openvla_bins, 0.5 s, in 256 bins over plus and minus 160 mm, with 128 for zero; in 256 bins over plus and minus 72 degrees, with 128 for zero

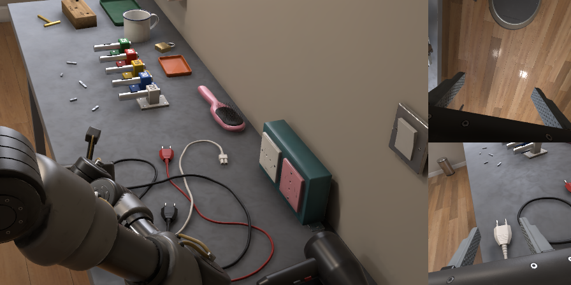R -272 59 1379, -18 -6 98, 98 -6 18, 66. L -566 -106 949, -5 83 56, -93 16 -33, 110. Camera 1699, 5 -83 -56

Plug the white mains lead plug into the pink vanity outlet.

125 139 147 128 128 128 107 128 128 128 128 128 128 255
